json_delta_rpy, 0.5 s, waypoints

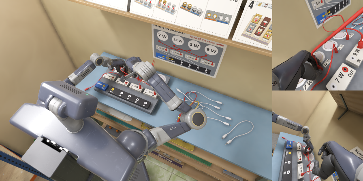R 461 16 308, 15 21 -97, 55 79 26, 10, tips 18 29 106, 18 65 107, 6 44 74, -10 40 65, -21 39 59. L 594 178 58, -1 -25 -97, -92 39 -9, 3, tips 15 -38 124, 24 -61 127, 6 -52 125, -10 -43 56, -22 -42 51. Base. Camera -112 -419 1202, 44 33 -83, 47 -88 -9

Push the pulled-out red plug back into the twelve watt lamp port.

{"right": {"position": {"x": -0.2, "y": 0.1, "z": 0.0}, "grip": 0.07, "thumb": {"thumb_x": 0.0, "thumb_y": 0.6, "thumb_z": 0.5}, "index": {"index_x": 0.1, "index_y": -2.3, "index_z": 0.6}, "middle": {"middle_x": -1.0, "middle_y": -0.2, "middle_z": 0.5}, "ring": {"ring_x": -1.0, "ring_y": -0.1, "ring_z": 0.7}, "little": {"little_x": -0.2, "little_y": -0.3, "little_z": -0.5}}, "left": {"position": {"x": 9.3, "y": 33.2, "z": 50.4}, "rotation": {"roll": 0.0, "pitch": -0.1, "yaw": 0.0}, "grip": 0.27, "thumb": {"thumb_x": 0.0, "thumb_y": 11.5, "thumb_z": -0.1}, "index": {"index_x": -1.0, "index_y": -7.3, "index_z": -1.3}, "middle": {"middle_x": 0.1, "middle_y": -14.8, "middle_z": 0.9}, "ring": {"ring_x": 0.0, "ring_y": 1.3, "ring_z": 5.4}, "little": {"little_x": -0.1, "little_y": 1.2, "little_z": 4.2}}}
